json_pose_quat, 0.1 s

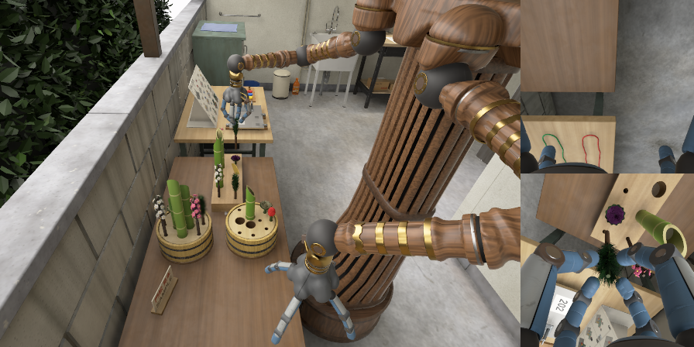R 596 -434 310, 1 0 -100, 94 -33 1, 41, tips 0 -29 178, 31 0 178, 0 31 178, -30 0 179. L 428 518 227, 0 0 -100, -73 -69 0, 195, tips 0 136 159, 138 0 162, 0 -138 162, -138 0 162. Base. Camera 633 910 1004, -11 -78 -62, -99 10 5
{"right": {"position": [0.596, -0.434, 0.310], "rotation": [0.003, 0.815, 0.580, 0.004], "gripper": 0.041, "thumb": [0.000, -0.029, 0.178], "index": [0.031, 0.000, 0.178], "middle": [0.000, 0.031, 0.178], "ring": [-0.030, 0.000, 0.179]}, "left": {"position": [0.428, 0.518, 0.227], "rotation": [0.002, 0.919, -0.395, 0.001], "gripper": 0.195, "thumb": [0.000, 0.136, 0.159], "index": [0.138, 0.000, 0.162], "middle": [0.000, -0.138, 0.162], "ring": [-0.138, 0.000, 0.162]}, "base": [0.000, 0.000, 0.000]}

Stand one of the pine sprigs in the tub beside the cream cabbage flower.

{"right": {"position": [0.592, -0.391, 0.327], "rotation": [0.001, 0.790, 0.614, 0.001], "gripper": 0.026, "thumb": [0.000, -0.024, 0.176], "index": [0.024, 0.000, 0.175], "middle": [0.000, 0.025, 0.176], "ring": [-0.022, 0.000, 0.175]}, "left": {"index": [0.138, 0.001, 0.162], "ring": [-0.137, 0.000, 0.161]}}
